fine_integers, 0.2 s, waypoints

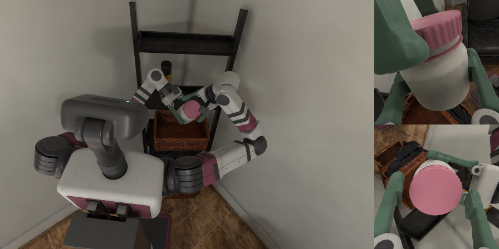R 391 -209 1329, 11 48 -87, 56 69 45, 93. L 404 -189 1270, -44 -75 -50, -87 50 0, 80. Camera -183 -171 2012, 58 -2 -81, 9 -99 10
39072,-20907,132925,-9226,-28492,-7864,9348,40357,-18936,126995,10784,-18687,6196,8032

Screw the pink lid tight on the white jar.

39083,-20869,132836,-5076,-31672,-7283,9348,40344,-18904,127076,10789,-18689,6206,6600
